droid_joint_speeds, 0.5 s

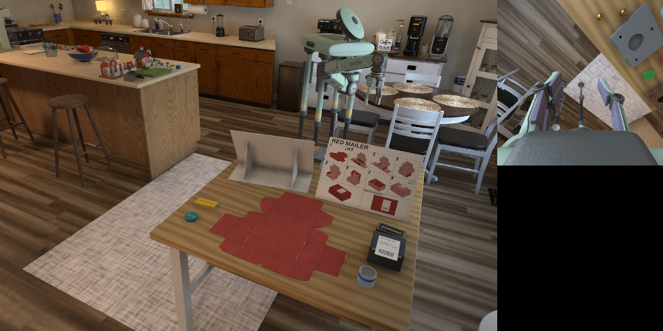R joints 68 115 -69 94 -63 108 -145, 672 -120 315, 0 0 -100, 0 -100 0, 62. Torso joints 615. Base. Camera 2307 -1400 927, -84 27 -48, 30 95 2

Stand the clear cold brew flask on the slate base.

[0.00, 0.00, 0.00, 0.00, 0.00, 0.00, 0.00, 0.48, 0.000, 0.206, 0.168, -0.430]
